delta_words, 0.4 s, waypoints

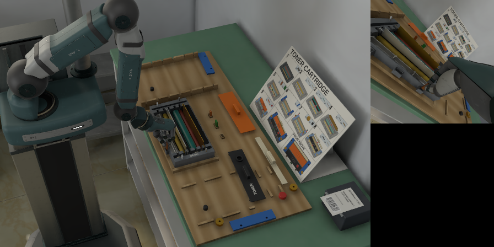R -68 1301 1206, 11 99 -5, 95 -9 28, 0, tips 15 39 124, 16 53 126, 6 45 63. Base. Camera 1386, 0 71 71, 100 0 0

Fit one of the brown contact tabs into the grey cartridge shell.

R down 11 tipaway 0t503513496i502488495m500500500
